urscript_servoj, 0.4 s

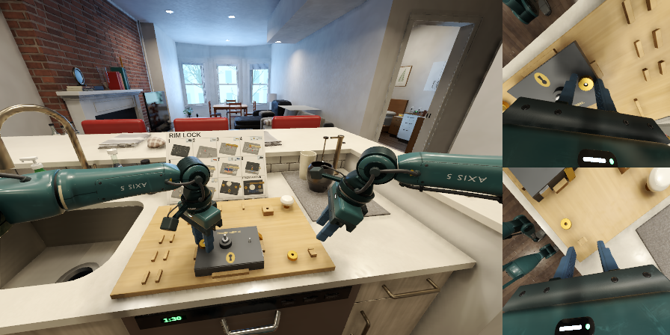R joints 125 62 -123 115 -76 62 -19, 452 -237 1025, 23 25 -94, 90 -42 11, 41. L joints 99 23 -100 88 -81 83 -161, 488 69 976, 0 -1 -100, 71 70 -1, 34. Torso joints 396. Base. Camera 121 -12 1358, 90 -11 -41, -13 -99 0
servoj([2.1890, 1.0802, -2.1528, 2.0031, -1.3229, 1.0898, -0.3306]) # right
rq_move(161) # right
servoj([1.7339, 0.3975, -1.7539, 1.5400, -1.4136, 1.4479, -2.8107]) # left
rq_move(177) # left
set_torso([0.396])
set_base([0.000, 0.000, 0.0000])

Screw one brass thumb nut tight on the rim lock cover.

servoj([1.7633, 0.3888, -1.7954, 1.5349, -1.3820, 1.4231, -2.1098]) # left
set_base([0.000, 0.000, -0.0002])
